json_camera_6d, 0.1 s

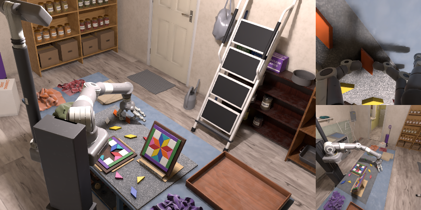R -225 110 2296, 0 82 57, 100 -1 1, 27, tips 0 -29 158, 30 123 159, 0 21 160, -30 124 158. Base. Camera 1435, 6 -82 -57
{"arm": {"position": [-0.225, 0.110, 2.296], "rotation": [-0.017, -0.570, 0.822, 1.000, -0.009, 0.014], "gripper": 0.027, "thumb": [0.000, -0.029, 0.158], "index": [0.030, 0.123, 0.159], "middle": [0.000, 0.021, 0.160], "ring": [-0.030, 0.124, 0.158]}, "base": [0.000, 0.000, 0.000]}

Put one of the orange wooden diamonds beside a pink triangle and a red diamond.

{"arm": {"position": [-0.225, 0.109, 2.296], "rotation": [-0.017, -0.570, 0.822, 1.000, -0.009, 0.014], "gripper": 0.012, "thumb": [0.000, -0.028, 0.157], "index": [0.030, 0.116, 0.164], "middle": [0.000, 0.017, 0.158], "ring": [-0.030, 0.118, 0.162]}, "base": [0.000, 0.000, 0.000]}
